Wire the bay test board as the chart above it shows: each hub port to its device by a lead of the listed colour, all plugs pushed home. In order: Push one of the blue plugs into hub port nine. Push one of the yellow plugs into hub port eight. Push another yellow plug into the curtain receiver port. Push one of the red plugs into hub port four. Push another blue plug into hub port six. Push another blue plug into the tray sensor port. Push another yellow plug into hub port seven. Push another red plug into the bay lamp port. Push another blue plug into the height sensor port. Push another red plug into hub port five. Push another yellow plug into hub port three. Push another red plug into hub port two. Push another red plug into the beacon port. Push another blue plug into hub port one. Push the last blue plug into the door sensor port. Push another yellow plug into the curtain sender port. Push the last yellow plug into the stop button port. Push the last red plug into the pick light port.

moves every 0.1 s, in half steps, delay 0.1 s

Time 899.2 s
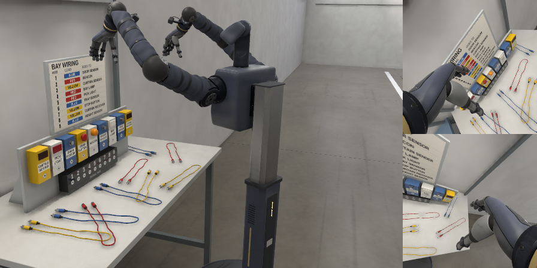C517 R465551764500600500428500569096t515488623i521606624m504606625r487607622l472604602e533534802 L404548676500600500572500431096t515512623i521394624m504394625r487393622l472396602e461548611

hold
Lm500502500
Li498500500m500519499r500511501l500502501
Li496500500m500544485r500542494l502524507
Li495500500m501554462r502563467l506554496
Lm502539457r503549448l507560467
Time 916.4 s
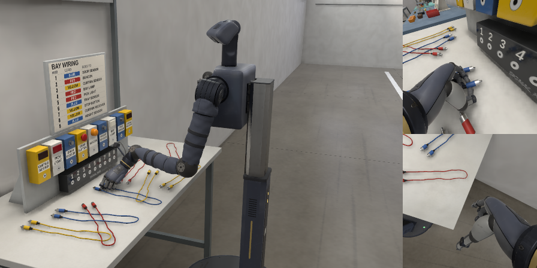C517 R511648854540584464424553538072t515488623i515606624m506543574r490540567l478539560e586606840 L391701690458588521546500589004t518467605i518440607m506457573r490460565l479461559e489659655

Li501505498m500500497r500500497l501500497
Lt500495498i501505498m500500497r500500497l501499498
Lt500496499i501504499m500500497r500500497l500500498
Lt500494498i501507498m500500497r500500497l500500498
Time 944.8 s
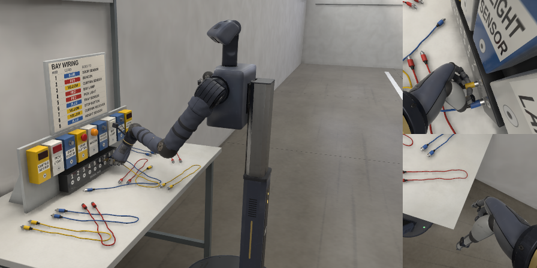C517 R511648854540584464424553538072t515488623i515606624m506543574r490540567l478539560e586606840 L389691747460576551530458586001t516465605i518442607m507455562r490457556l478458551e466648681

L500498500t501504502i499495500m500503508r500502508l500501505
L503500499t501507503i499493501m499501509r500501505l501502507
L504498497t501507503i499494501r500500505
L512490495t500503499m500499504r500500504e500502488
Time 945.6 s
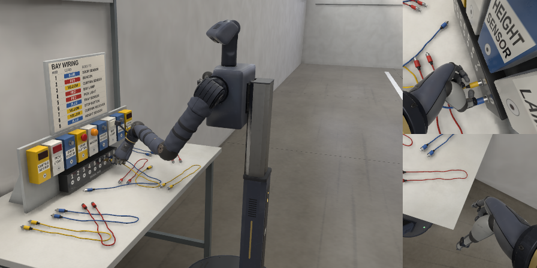C517 R511648854540584464424553538072t515488623i515606624m506543574r490540567l478539560e586606840 L393686745460575552532458585011t517472606i517434608m506457574r490460566l478461560e467649677

L536474492490532501500
L535486494487546502500e494502449
L533496493486554501500e489496441
L532498495486558501500e488494443
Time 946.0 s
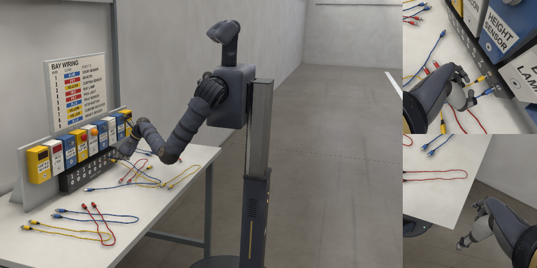C517 R511648854540584463424553538072t515488623i515606624m506543574r490540567l478539560e586606840 L401681744472579555551464578010t517471607i517435608m506457575r490460566l478461560e467651669

L534498496486558504500e489492444
L534500496487558507500e489488444
L536500497486558508500e488484446
L534502496488558509500
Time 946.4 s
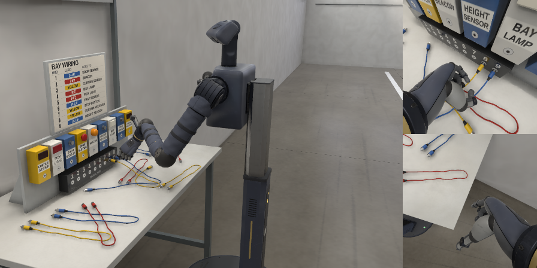C517 R511648854540584464424553538072t515488623i515606624m506543574r490540567l478539560e586606840 L409681742493584554581473552010t517471607i517435608m506457575r490460566l478461560e465649657

L533506498490558510500
L533508498492558511500
L535508499492558511500
L536510497492558514500e485474456
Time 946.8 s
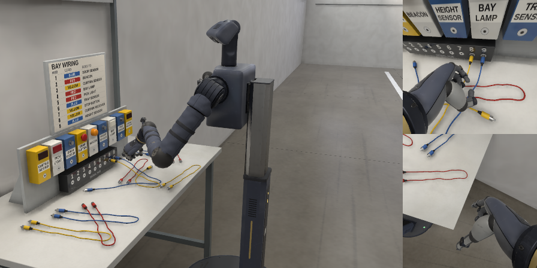C517 R511648854540584464424553538072t515488623i515606624m506543574r490540567l478539560e586606840 L419683742510589544599485508010t517471607i517435608m506457575r490460566l478461560e463644644

L536508497494558515500
L534508496497556514500
L531510497500552513500
L526518498499542511500
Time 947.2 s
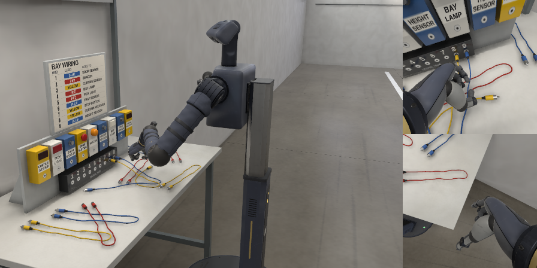C517 R511648854540584464424553538072t515488623i515606624m506543574r490540567l478539560e586606840 L427685741516592534594496467010t517471607i517435608m506457575r490460566l478461560e460639636

L519526499501530507500
L509526500501516503500
L503522499
L500512500
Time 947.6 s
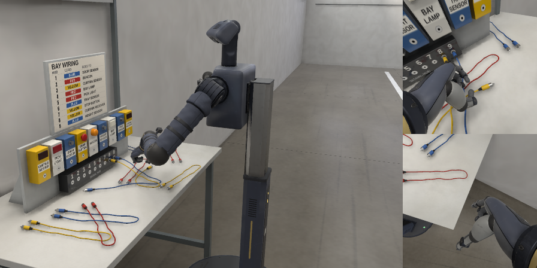C517 R511648854540584464424553538072t515488623i515606624m506543574r490540567l478539560e586606840 L430689740518593531586500450010t517471607i517435608m506457575r490460566l478461560e460638634

L501504498500500500500
hold
L500500500
L501502503
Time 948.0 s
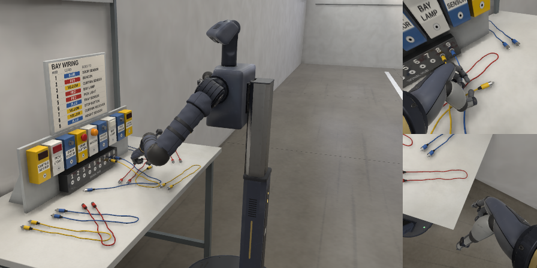C517 R511648854540584464424553538072t515488623i515606624m506543574r490540567l478539560e586606840 L430691740518593531586500449010t517471607i517435608m506457575r490460566l478461560e460638634

L506508510
L511514517
L517526527
L521534532
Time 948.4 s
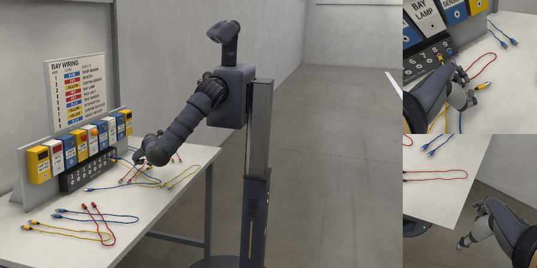C517 R511648854540584464424553538072t515488623i515606624m506543574r490540567l478539560e586606840 L432694744519593531586500449010t517471607i517435608m506457575r490460566l478461560e462641638

L517536527e511520526
L509532516501498503500e508514518
L503524506
L502514501500500500500
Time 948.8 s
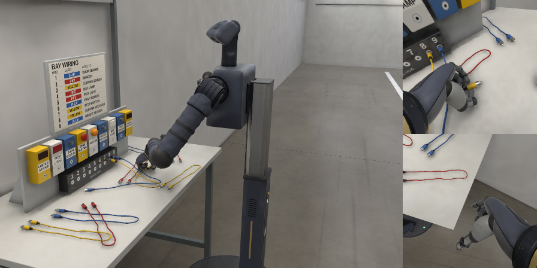C517 R511648854540584464424553538072t515488623i515606624m506543574r490540567l478539560e586606840 L435701748518593531587500450010t517471607i517435608m506457575r490460566l478461560e463644642

hold
L501504498
Lt500497500i501505500
Lt500496500
Li501505500
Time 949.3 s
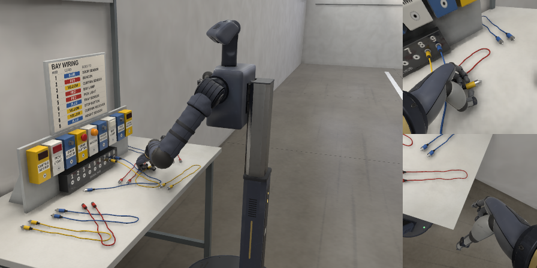C517 R511648854540584464424553538072t515488623i515606624m506543574r490540567l478539560e586606840 L435701748518593531586500450007t518469606i518438608m506457575r490460566l478461560e464644642

Lt500497500i500505500
Lt500501500i500501499
Lt500500499i500503498m500500499r500500499l500500499
Lt500496498i501506497m500500497r500500497l501500497
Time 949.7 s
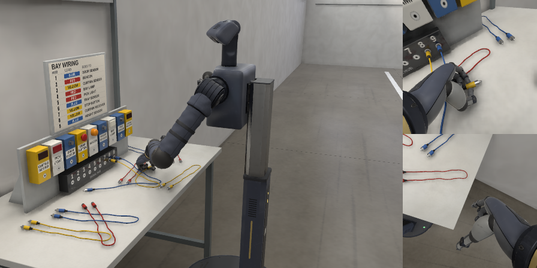C517 R511648854540584464424553538072t515488623i515606624m506543574r490540567l478539560e586606840 L435701748518593531586500450004t518468606i518441608m506457575r490460566l478461560e464645642

Lt500492497i501509496
Lt501486494i503513493m500500497r500500497l501499497
L498498499t502481490i504518489m500500497r500500497l501500497
L498488499m500500497l501500498
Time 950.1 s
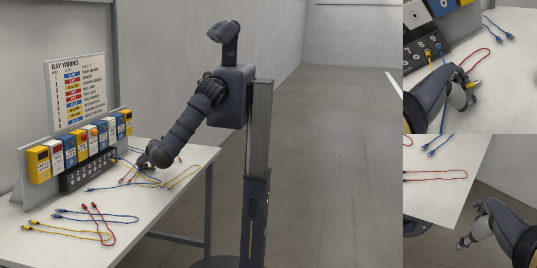C517 R511648854540584464424553538072t515488623i515606624m506543574r490540567l478539560e586606840 L435702748518593531586500450002t518466605i519443607m507457571r490460562l479461556e464644642

L500476500i504517490m500500497r500500497l500500498
L499460502501496498500t501487494i502513493m500500497l500500498
L499448506499492497500t501491496i502509495m500500497r500499497l500500498
L497446514497484494500t501492496m500500497r500499497l500499498
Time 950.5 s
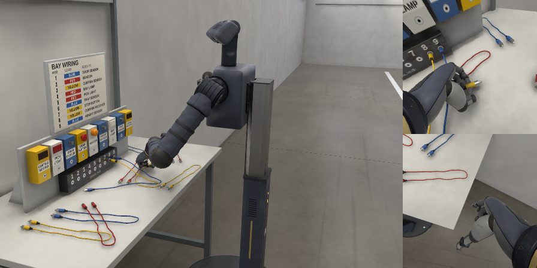C517 R511648854540584464424553538072t515488623i515606624m506543574r490540567l478539560e586606840 L435695748518593531588500452001t517466606i522443608m507457567r490460559l479461554e462643642

L494454524495474488500m500500497
L490464531492464485500t502490495i501510494m500499498r500499499l500499499
L489472537492458482500l500499499e495510572
L490476540494456478500m500499499r499499499l500499499e495508577
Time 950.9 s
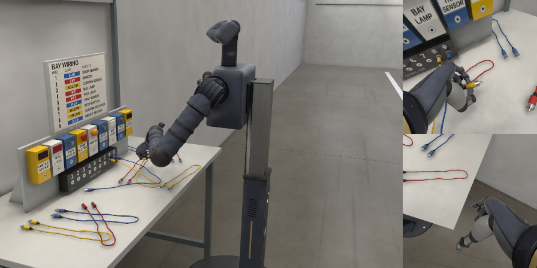C517 R511648854540584464424553538072t515488623i515606624m506543574r490540567l478539560e586605840 L433686754520593532595489472002t518466606i520442608m507456563r490459557l478459552e461645653

L490476540495454479500t502488494i500512493r499499499
L491476538497454480500t502489494m500499499r500499499
L489474537500454479500t502490495i501510495l500499500
L488476539503456479500t502491495i502509495
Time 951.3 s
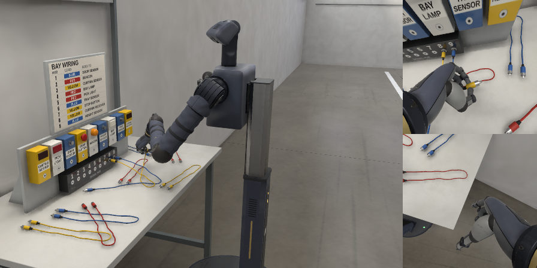C517 R511648854540584464424553538072t515488623i515606624m506543574r490540567l478539560e586606840 L431681762523591536597475502002t518466606i518443607m507455563r490458556l478459551e461647666

L490476540504456480500
L491476538506454481500
L491476538506454481500t501490495i501510494e503486561
L491476538508456481500t501491496i501509495e488476551
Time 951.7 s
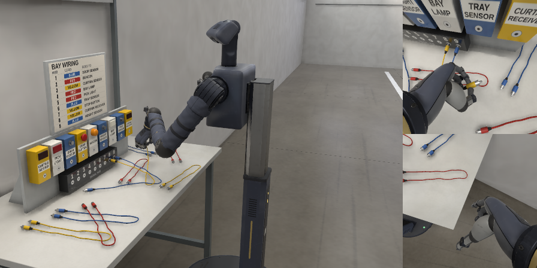C517 R511648854540584464424553538072t515488623i515606624m506543574r490540567l478539560e586606840 L429676770523585547585460533003t518466606i519442608m507455562r490457556l478458551e464646681

L488474539510456482500e480470541
L488476539511456483500e478468536
L490474540513454484500e478466531
L491474538515454485500e480468528
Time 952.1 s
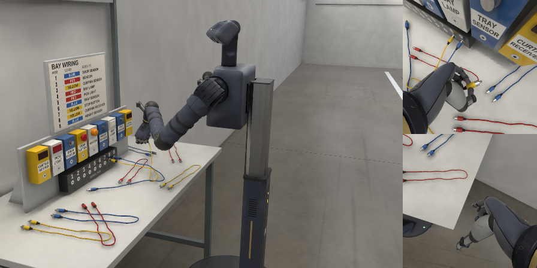C517 R511648854540584464424553538072t515488623i515606624m506543574r490540567l478539560e586606840 L426670781514578561561444557003t518466606i518442608m507455562r490457556l478458551e459638693

L491476538517456486500e484470525
L489478537517456489500e483470523
L486478538516458491500e483470523
L480488532513468493500e485472519
